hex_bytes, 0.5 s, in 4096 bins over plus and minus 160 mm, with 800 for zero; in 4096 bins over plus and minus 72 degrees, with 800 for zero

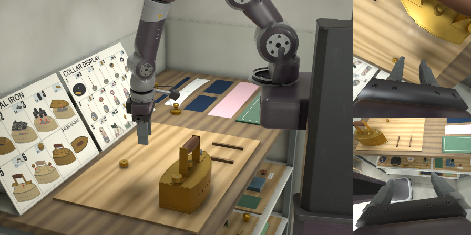R 569 554 1670, -68 73 9, 14 1 99, 94. L -87 652 1474, 2 99 15, -13 15 -98, 40. Base. Camera 818, 0 37 93, 100 -1 0

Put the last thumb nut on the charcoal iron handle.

7FD80B8028008008000004DC49BC4D71E7E854992F800800800
